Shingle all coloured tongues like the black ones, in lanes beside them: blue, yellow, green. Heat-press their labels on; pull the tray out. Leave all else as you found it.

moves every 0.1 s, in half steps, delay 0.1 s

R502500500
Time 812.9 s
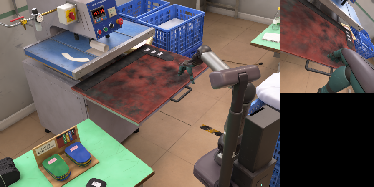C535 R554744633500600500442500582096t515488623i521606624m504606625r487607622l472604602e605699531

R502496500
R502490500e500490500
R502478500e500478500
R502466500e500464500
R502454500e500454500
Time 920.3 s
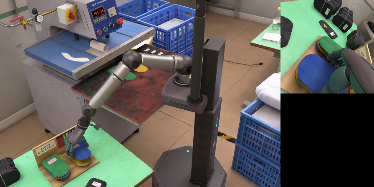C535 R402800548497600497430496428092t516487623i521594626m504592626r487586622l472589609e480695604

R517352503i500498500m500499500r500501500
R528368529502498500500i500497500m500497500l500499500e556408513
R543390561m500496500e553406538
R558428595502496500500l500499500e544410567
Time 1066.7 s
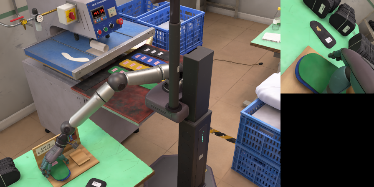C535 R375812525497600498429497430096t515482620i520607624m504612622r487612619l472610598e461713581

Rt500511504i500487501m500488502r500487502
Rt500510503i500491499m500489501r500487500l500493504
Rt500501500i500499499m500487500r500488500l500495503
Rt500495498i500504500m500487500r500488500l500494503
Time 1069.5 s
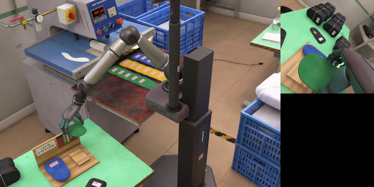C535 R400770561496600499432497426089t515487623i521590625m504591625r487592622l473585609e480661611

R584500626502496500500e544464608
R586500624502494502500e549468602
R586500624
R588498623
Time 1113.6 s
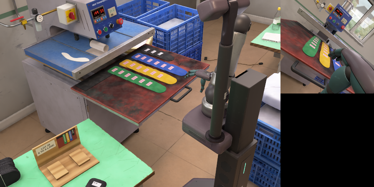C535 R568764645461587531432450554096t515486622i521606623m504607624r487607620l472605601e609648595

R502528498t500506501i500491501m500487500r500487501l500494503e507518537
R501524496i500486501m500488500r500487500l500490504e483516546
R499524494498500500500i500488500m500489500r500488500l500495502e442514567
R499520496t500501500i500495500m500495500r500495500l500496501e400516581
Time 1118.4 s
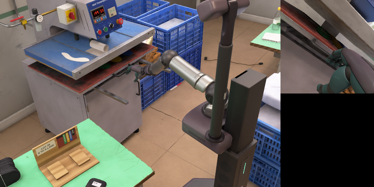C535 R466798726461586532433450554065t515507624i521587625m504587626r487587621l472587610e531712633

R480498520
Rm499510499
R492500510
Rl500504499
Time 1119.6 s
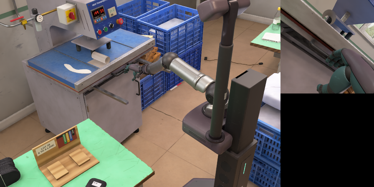C535 R463797729460586533434448554062t515507624i521586626m505582625r487587621l472589609e531716634

R502490500498500500500i500489500m499490500r500488500
R507482496500500500500t500511500i500488500m500494500r500488500l500489500
R515474493500500502500t500508500i500495500m500494500r500495500
R515458491503500504500t500503500i500495500m500496500r500496500l500496500
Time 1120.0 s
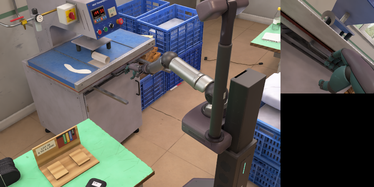C535 R463796729460585533434448554038t515520625i521572626m504573626r487573621l472575609e531714634

R511452492503500504500t500503500r500498500
R504454497503500504500t500503499i500496499m500498499
R498456500505500503500t500502500i500499500m500500499
R493462505505500505500
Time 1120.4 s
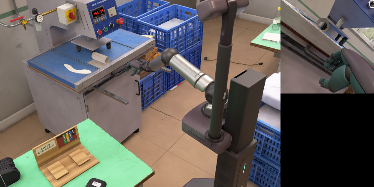C535 R464789728458584534435446553029t515524624i521568625m504569625r487570621l472572609e531708633

R488464511
R482472514503500505500
R482480514503500505500
R488488511
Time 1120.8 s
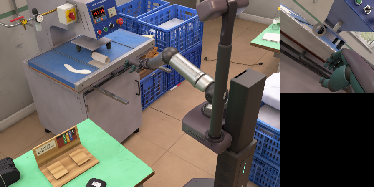C535 R462783730456582536436443552030t515524625i521569626m504570625r487570621l472572609e531706632

hold
hold
hold
hold
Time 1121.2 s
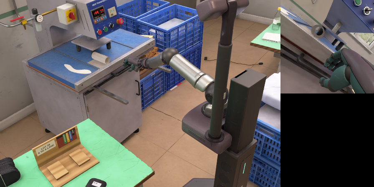C535 R460782731455581537437442551030t515524625i521569626m504570625r487570621l472572609e531708633

hold
hold
hold
hold
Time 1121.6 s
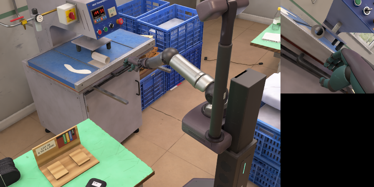C535 R460782731455581537437442551030t515524625i521569626m504570625r487570621l472572609e531708633

hold
hold
hold
hold
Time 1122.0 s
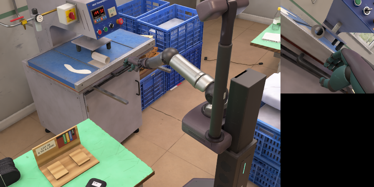C535 R460782731455581537437442551030t515524625i521569626m504570625r487570621l472572609e531708633

hold
hold
hold
hold
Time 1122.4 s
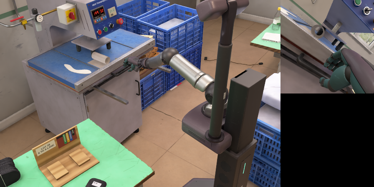C535 R460782731455581537437442551030t515524625i521569626m504570625r487570621l472572609e531708633

hold
hold
hold
hold
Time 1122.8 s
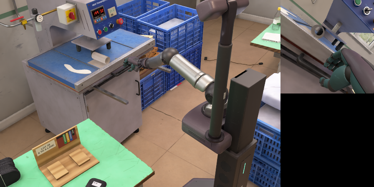C535 R460782731455581537437442551030t515524625i521569626m504570625r487570621l472572609e531708633

hold
hold
hold
hold
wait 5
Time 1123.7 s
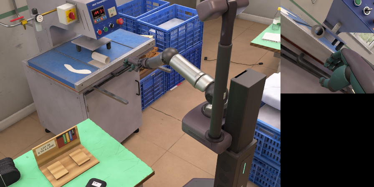C535 R460782731455581537437442551030t515524625i521569626m504570625r487570621l472572609e531708633

hold
hold
hold
hold
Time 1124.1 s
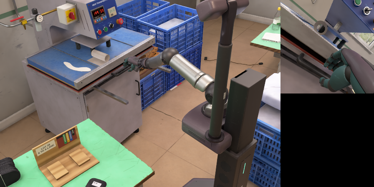C535 R460782731455581537437442551030t515524625i521569626m504570625r487570621l472572609e531708633

hold
hold
hold
hold
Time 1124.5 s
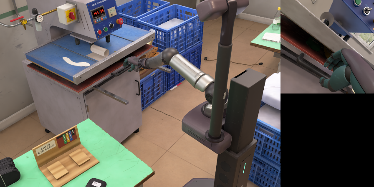C535 R460782731455581537437442551030t515524625i521569626m504570625r487570621l472572609e531708633

hold
hold
hold
hold
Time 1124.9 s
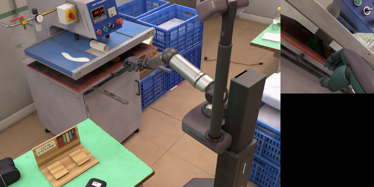C535 R460782731455581537437442551030t515524625i521569626m504570625r487570621l472572609e531708633

R498506502
R491516508
R483534516
R476546521
R472552524
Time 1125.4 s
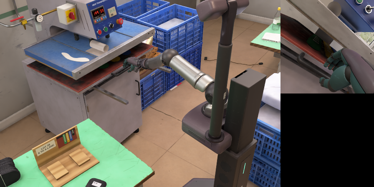C535 R459785733455581537437442551030t515524625i521569626m504570625r487570621l472572609e531711634

R474550522
R479538516
R485524509
R495512505
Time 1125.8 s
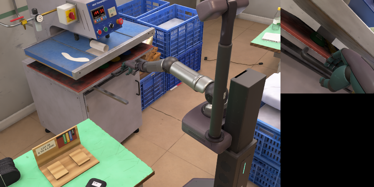C535 R455793736455581537437442552030t515524625i521569626m504570625r487570621l472572609e533725636

hold
hold
hold
hold
